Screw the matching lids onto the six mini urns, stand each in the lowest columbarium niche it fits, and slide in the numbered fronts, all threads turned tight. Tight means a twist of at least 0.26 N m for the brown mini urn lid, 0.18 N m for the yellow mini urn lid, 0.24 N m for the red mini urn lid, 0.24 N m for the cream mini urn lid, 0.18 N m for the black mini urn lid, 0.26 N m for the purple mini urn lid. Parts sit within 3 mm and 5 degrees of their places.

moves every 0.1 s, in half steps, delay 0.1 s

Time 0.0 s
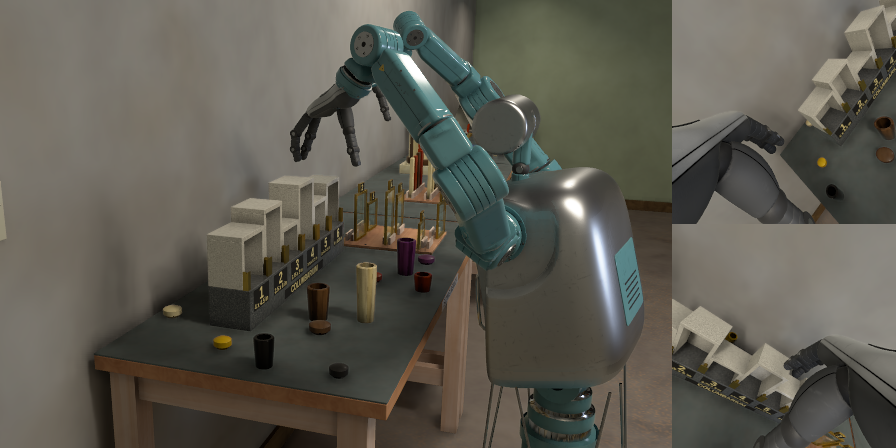C515 R522542675500600500415500553096t515488623i521606624m504606625e595534693 L501551568500600500585500447096t515512623i521394624m504394625e557553518

hold
R502494499e494502502 L502494499
R503478498e486500498 L503480498e498486497
R505460496501500502500e484490492 L505462496501500502500e496470495
R505448496e487480480 L503450498e500454497
R502446499e490474470 L502446499e506446501
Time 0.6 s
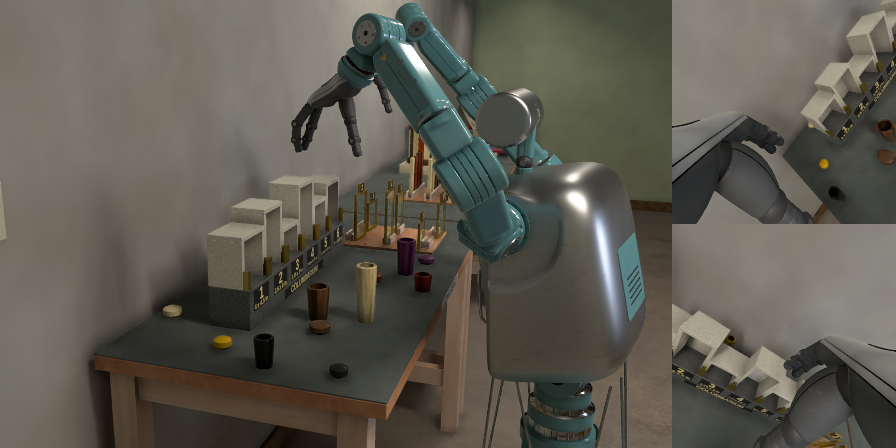C515 R522536674499600500415499553096t515488623i521606624m504606625e593533692 L501545567499600501585501447096t515512623i521394624m504394625e556550518

R498452501e493472468 L500450500e504446502
R497460502e496472475 L498458501e503452498
R497462502e497470477 L497462502e502454499
R497468502500500500500e495476484 L497468502e500460497
R495484504e489488496 L495482504499500498500e496472495
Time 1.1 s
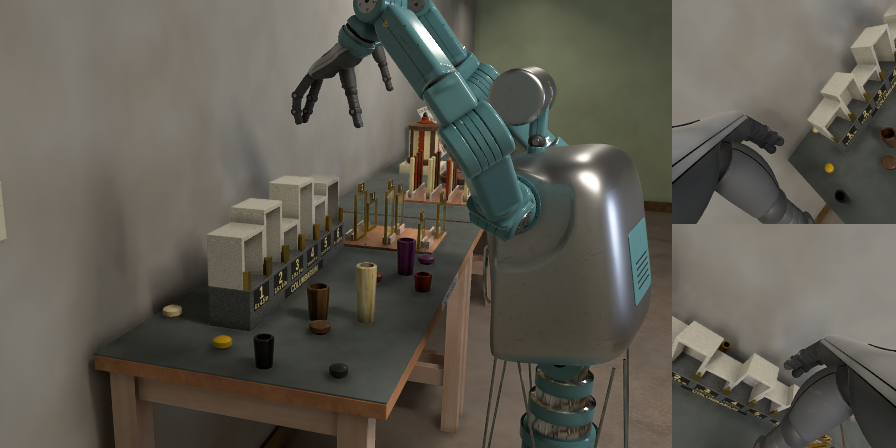C515 R522523675500600500415499553096t515488623i521606624m504606625e591525684 L501532567499600501585501447096t515512623i521394624m504394625e558534518

R494498502499500498500e490500500
Re496504498
hold
hold
hold
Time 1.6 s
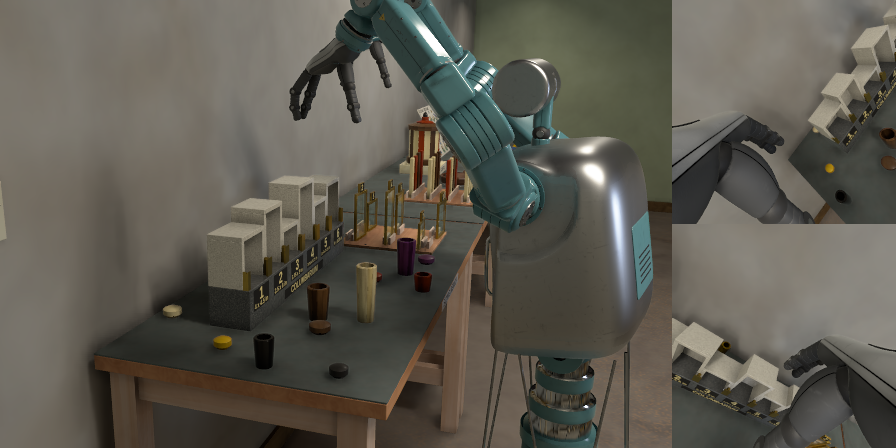C515 R521523675500600500415500553096t515488623i521606624m504606625e590525684 L501532568500600500585500447096t515512623i521394624m504394625e557532517

hold
L503498498498498501500
L513490490495492504500
L527482479490482507500e519492495
L524488466494478505500e517504489
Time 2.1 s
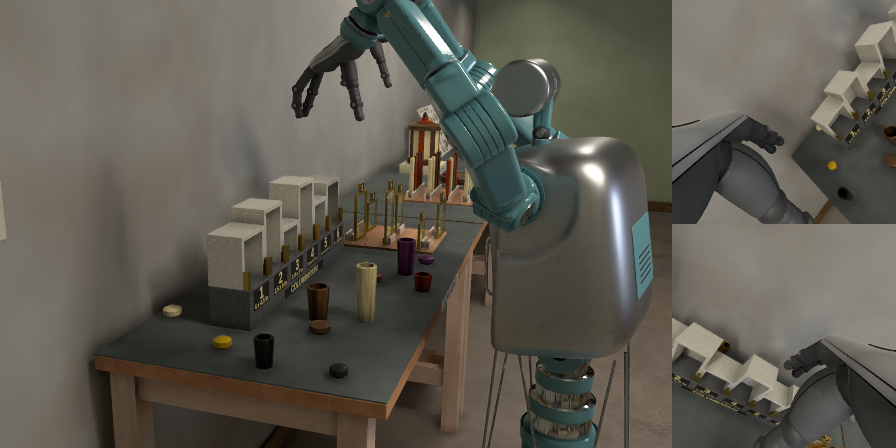C515 R521523675500600500415500553096t515488623i521606624m504606625e590525684 L503530565498600497588500452096t515512623i521394624m504394625e559532517

L503512458504478499500e505526481
L481538452515480493500e493548475
L468554452520480490500e484562472
L466562458520480487500e476570475
L463570471520482487500e467576483
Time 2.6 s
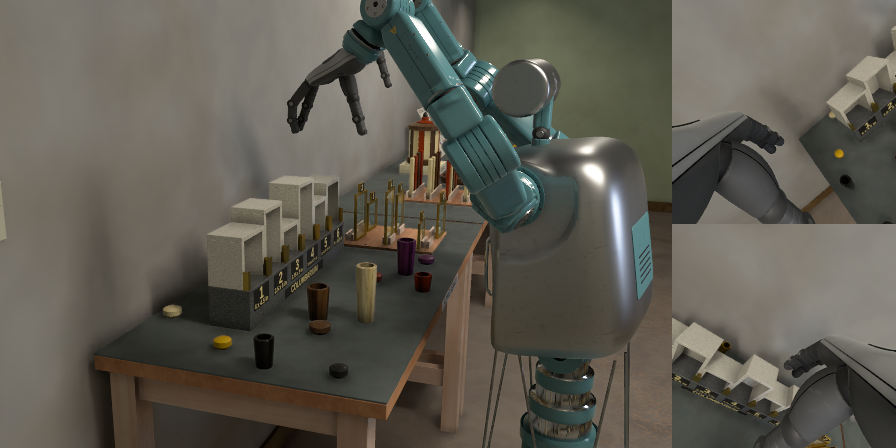C515 R521523675500600500415500553096t515488623i521606624m504606625e590524684 L500539554503600509595500470096t515512623i521394624m504394625e557545510

L459576486519484485500e463576491
L455578507518486484500e451578502
L456574531515490486500e443574514
L456566554511494489500e435566527
L459556574508498491500e430554541
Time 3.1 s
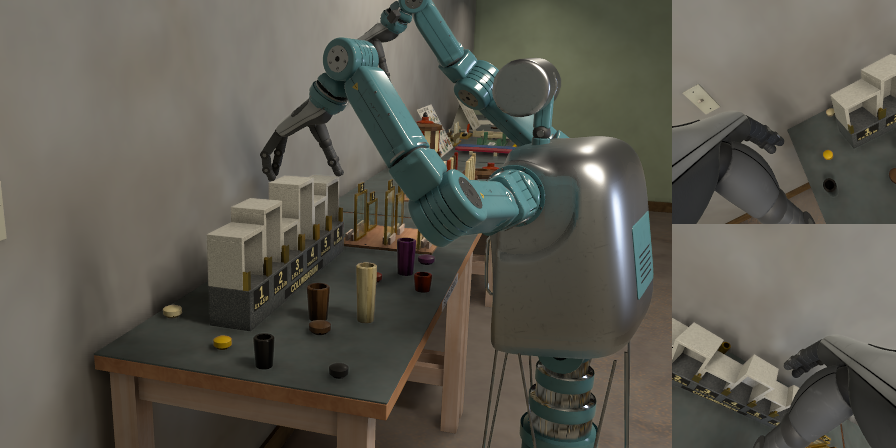C515 R521523675500600500415500553096t515488623i521606624m504606625e590525684 L489558559514596526598492480096t515512623i521394624m504394625e544564512

Re500502500 L461548600504504492500e423544557
L467538631502514493500e418530570
L476526657499522498500e417512586
L488518665494526502500e425500593
L504506660490524507500e436482597
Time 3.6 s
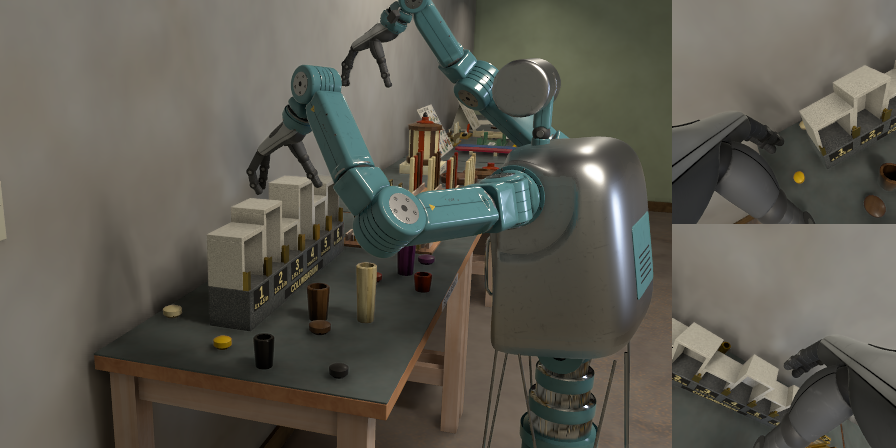C515 R521523675500600500415500553096t515488623i521606624m504606625e590525683 L481568594521595523593487467096t515512623i521394624m504394625e522570532

L517496651489522511500e447474596
L527490638488520517500e461466588
L532490621486518518500e472462582
L533488603486516518500e484456568
L532488584488512517500e491458560
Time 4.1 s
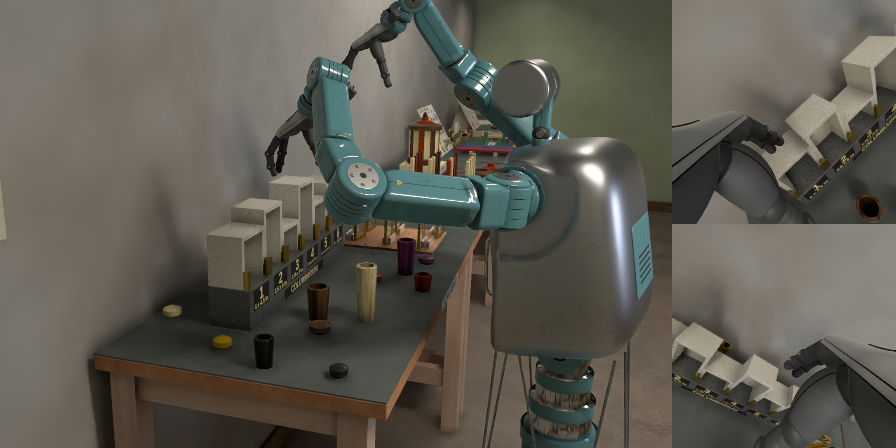C515 R521523675500600500415500553096t515488623i521606624m504606625e590525683 L487566628511599507587494452096t515512623i521394624m504394625e512561555

L527488565489510516500e495466549
L521492550493508513500e499470538
R500500500 L516494533494504509500
L509496518499502506500
hold
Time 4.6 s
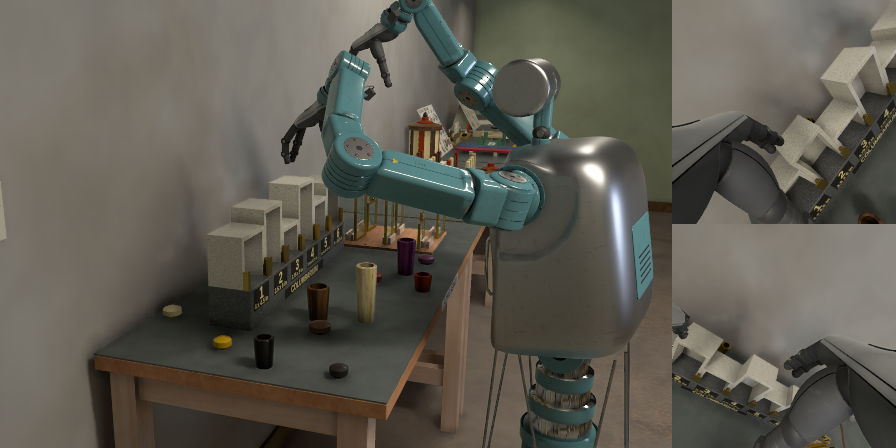C515 R522523675500600500415500553096t515488623i521606624m504606625e590525684 L491563640500600500585500447096t515512623i521394624m504394625e511554564

L499500498500500500500
L499500498
hold
hold
R497508500498500501500t500506501i500494501m500494500 L499502498
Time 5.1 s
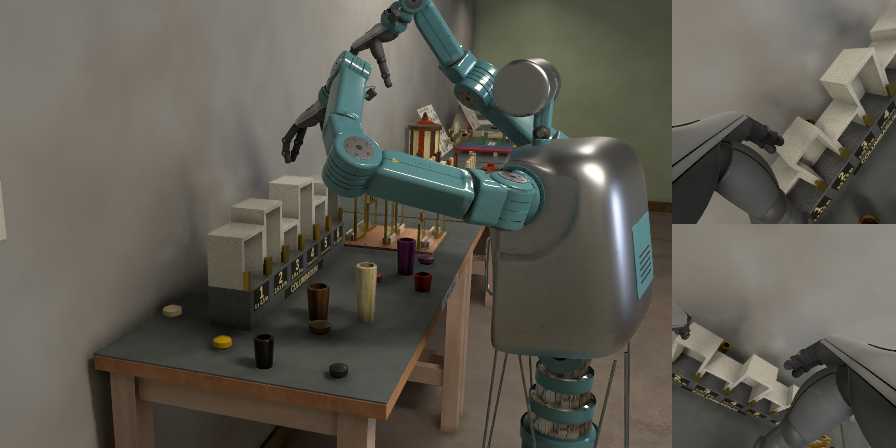C515 R522523675500600500415500553096t515488623i521606624m504606625e590525684 L491563640500600500585500447096t515512623i521394624m504394625e511554565

R493520498495500504500t500511501i500489501m500488500e492518532 L496502495
R485544497489500506500t500511501i500488501m500488500e489530559 L491502489
R475570494482500509500t500504500i500496500m500501500e486546577 L487504483
R470590490476498511500t500512501i500493501m500497500e488556587 L482506476
R467600487474498512500t500502500i500498500m500496500e497558585 L475508471
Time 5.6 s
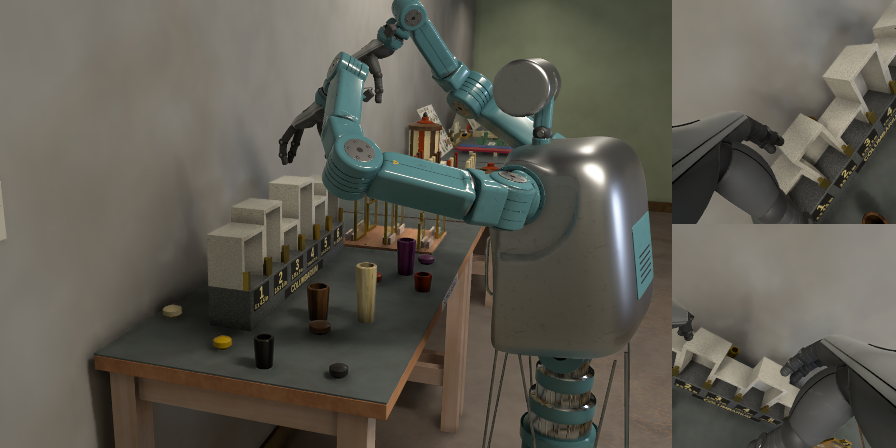C515 R517534673495599490415501553081t515499624i521594626m504597625e587531695 L489564637500600500585500447096t515512623i521394624m504394625e512555563

R471604485475500514500t500503500i500497500m500495500e505554579 L472508463
R474606482474500515500t500498500i500502500m500499500e509560574 L468510459
R475606481471498515500t500515500i500492500m500496500 L466510456
R477606483471498515500t500501500i500499500m500497500 L464510457
R478606481474500515500t500508500i500496500m500496500 L464510457
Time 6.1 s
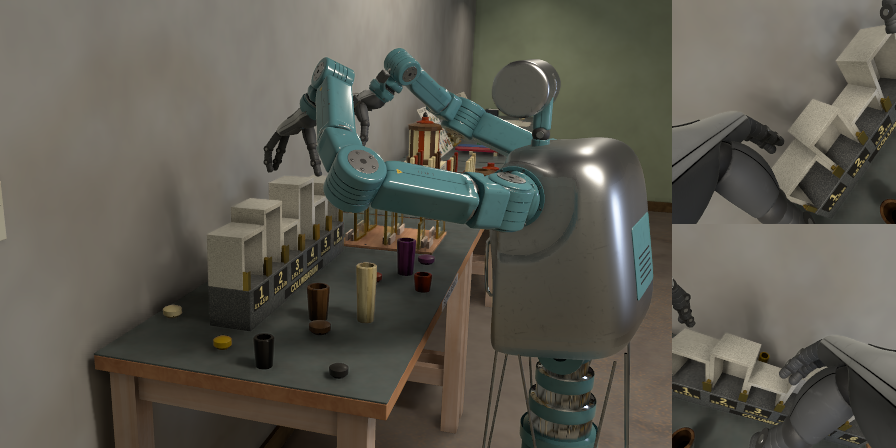C515 R509564667482592464414503552063t515511625i521586626m504590625e587553717 L480567626500600500585500447096t515512623i521394624m504394625e513559553

R481606479475500517500t500493499i500504499m500499500 L466510456e512506463
R481606479473500518500m500501500 L466510456e512508466
R483608478473500518500m500501500 L466510456e509510473
R485610477473500518500i500501500 L466512458e509514473
R488608474473500518500 L464510457e511508474
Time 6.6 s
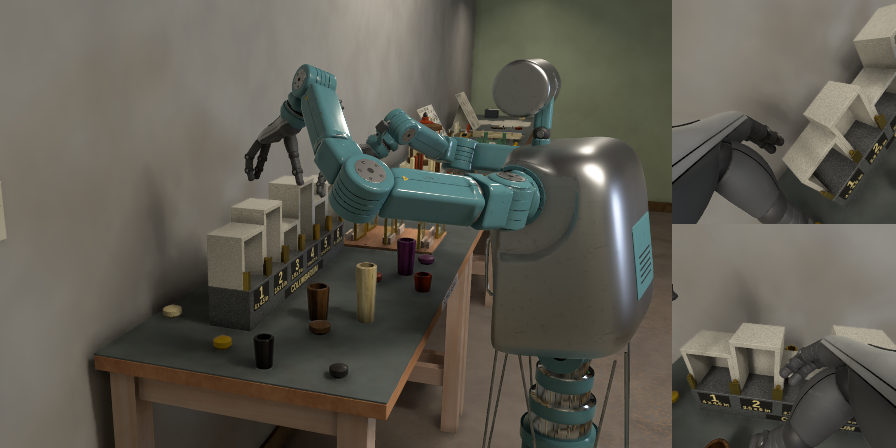C515 R504592661468577444414502551071t515504624i521590625m504590625e589579725 L471570614500600500585500447096t515512623i521394624m504394625e516562545

R491608472473500518500 L466510456
R491606469473500518500 L467510457
R491610469473500518500 L468512459
R493610468473500518500e537604472 L469510463
R496606468473500518500 L474508467
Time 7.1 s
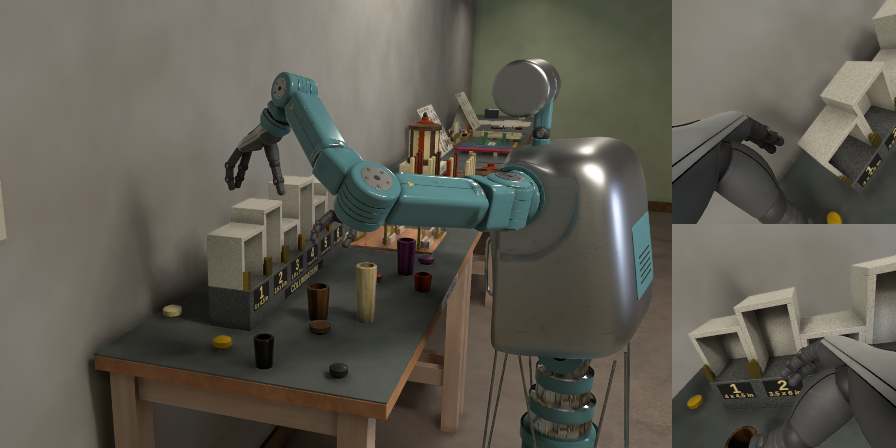C515 R501620652458555428414501551071t515504624i521590625m504590625e597608721 L463573603500600500585500447096t515512623i521394624m504394625e518564540

R497598467475500517500 L479506473
R499580473480500513500 L485504481
R499554483486500511500 L491502489
R500530490 L495502494
hold
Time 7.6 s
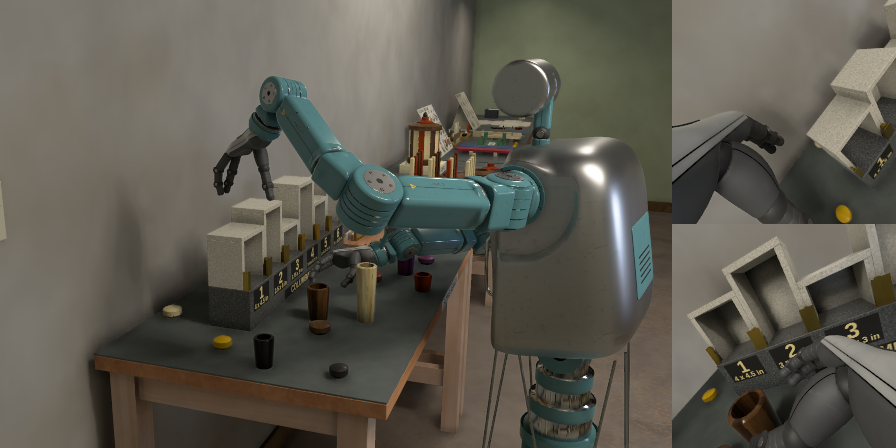C515 R501638645454538420413500550071t515504624i521590625m504590625e605625711 L459574598500600500585500447096t515512623i521394624m504394625e519564538

hold
hold
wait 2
R493506490498500501500t500505500i500496500m500497500
R486512478t500506500i500497500m500499500
R480518467t501518499i500489500m500494499
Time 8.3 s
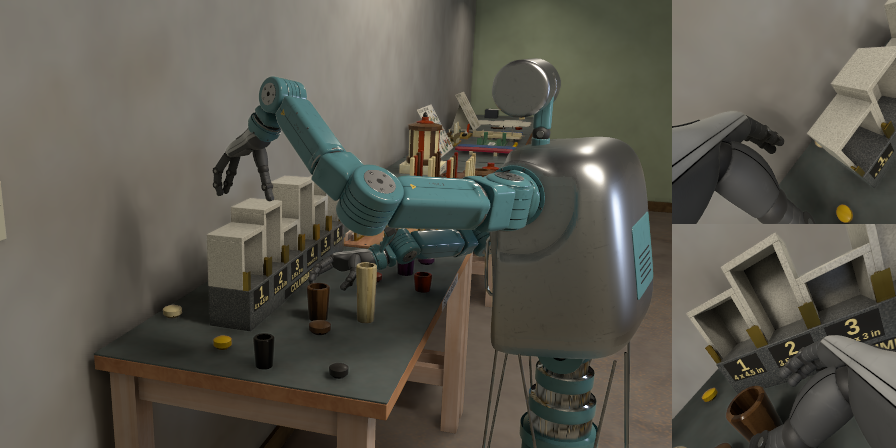C515 R500638644453537420413500550067t515506624i521588625m504589625e604626708 L459574598500600500585500447096t515512623i521394624m504394625e519564538

R478522461t500502500i500499500m500499500e480504460
R479520466t500497500i500499500m500498500
R483514475i500502500
R492508486m500499500
hold
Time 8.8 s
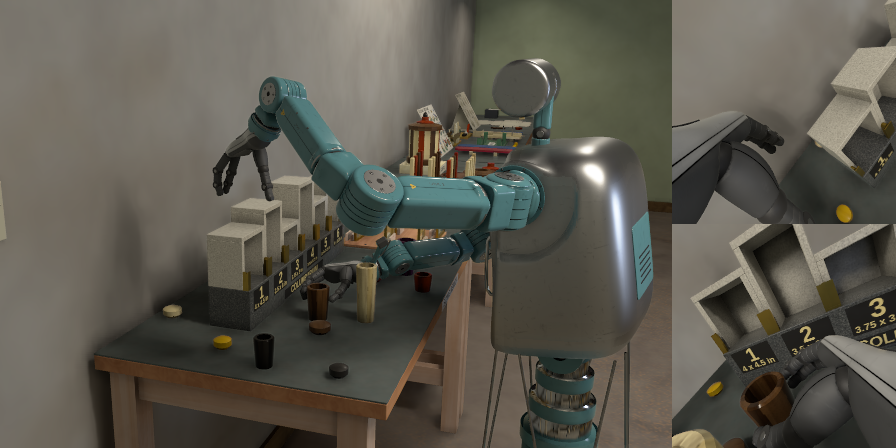C515 R495643636454537420413500550061t515509624i521585625m504586625e600627700 L459574598500600500585500447096t515512623i521394624m504394625e519564538

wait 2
Rt500504500i500497500m500497500
Rt500506500i500495500m500495500
Ri500495500m500495500
Rt500505500i500495500m500495500
Rt500504500i500495500m500495500
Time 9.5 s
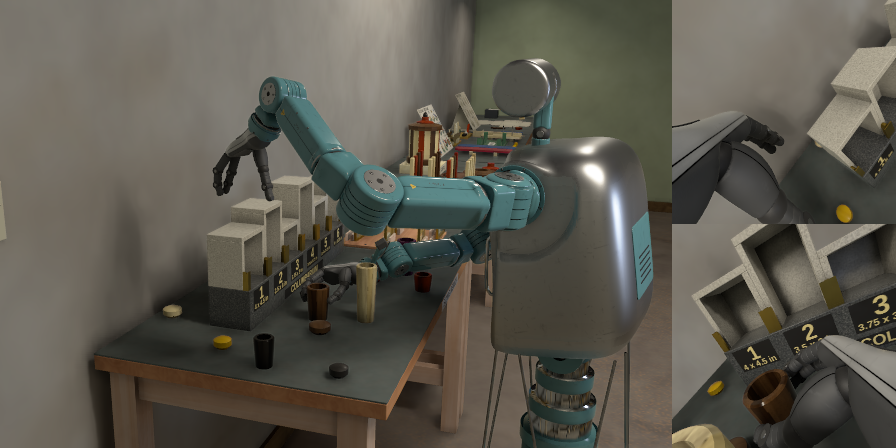C515 R495643636453537420413500550051t515514624i521580625m504581625e600627700 L459574598500600500585500447096t515512623i521394624m504394625e519564538

R498498501t500504500i500495500m500495500
R500484500t500499500i500501500m500495500
R500466500t500504500i500498500m500499500
R500438500t500510499i500494499m500499499
R500412500t501517498i500490499m500497499e478466527
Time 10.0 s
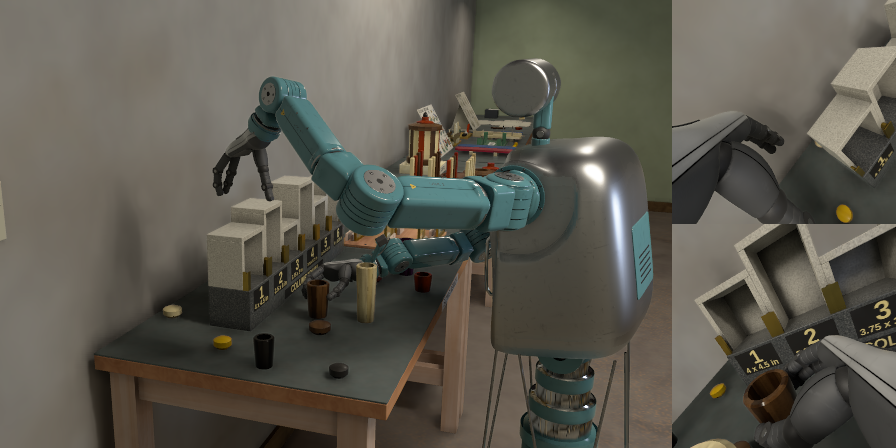C515 R495638636453537420414500550047t515515624i521577626m504577626e599625702 L459574598500600500585500447096t515512623i521394624m504394625e519564538

R500400500i500490498e472456529
R500404500t501517497i500489498m500494499e473456523
R500424500m500493499e479466516
R500452500i499489498e487478510
R500476500t502516497e494490505
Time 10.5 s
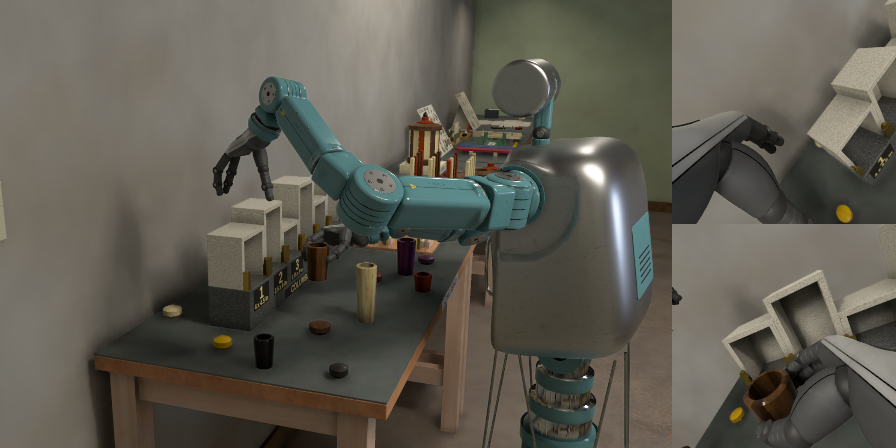C515 R495616636453537420413500550044t515517624i522576625m504577625e593615707 L459574598500600500585500447096t515512623i521394624m504394625e519564538

Re498496501
hold
hold
hold
B500503502
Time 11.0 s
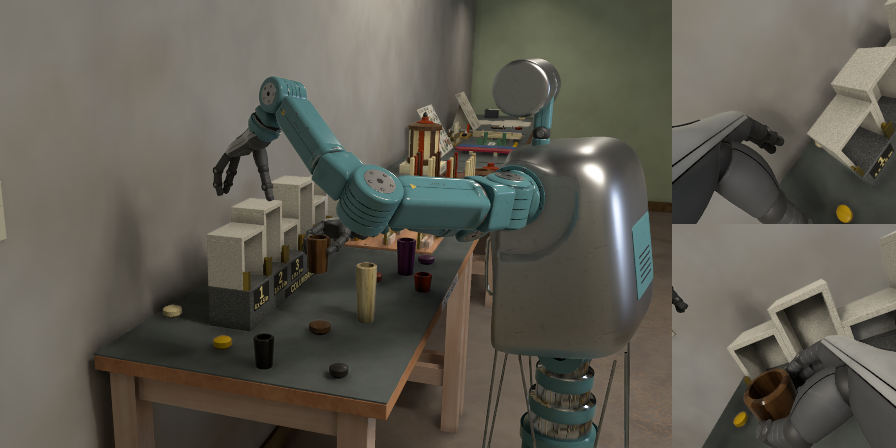C515 R495614636453537420413500550044t516517624i521576625m504576625e593615707 L459574598500600500585500447096t515512623i521394624m504394625e519564538

B498513508
L499500498 B495526516
B493539524
B492549530
B490555534
